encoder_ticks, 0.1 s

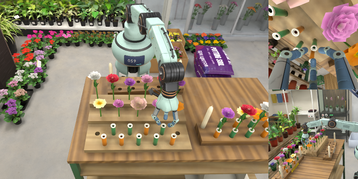R joints -9 63 32 -1 71 -95, 719 113 117, 13 2 -99, -24 97 -2, 35, tips 0 -26 147, 22 13 147, -22 13 147. Torso joints 305. Base. Camera 1262 -60 820, -73 4 -69, 3 100 3
1946,2765,2414,2034,2861,970,35,0,-26,147,22,13,147,-22,13,147,305,0,0,2048

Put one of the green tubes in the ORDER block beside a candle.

1946,2766,2433,2034,2843,970,35,0,-26,147,22,13,147,-22,13,147,305,0,0,2048
